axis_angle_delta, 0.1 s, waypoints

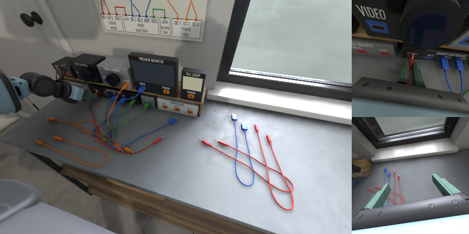R 504 -343 264, 70 11 -71, 15 -99 -1, 110. L 622 549 29, 70 -9 -71, -13 -99 0, 10. Base. Head 17 46. Camera 229 24 432, 67 21 -72, 29 -96 0

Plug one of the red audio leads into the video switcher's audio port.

right position: 0.1 0.0 0.0
left position: 1.7 -0.1 0.4; rotation: -0.16 -0.95 0.28 0.7; gripper: 0.0
base: 0.0 0.0 0.0
head: -0.3 0.0
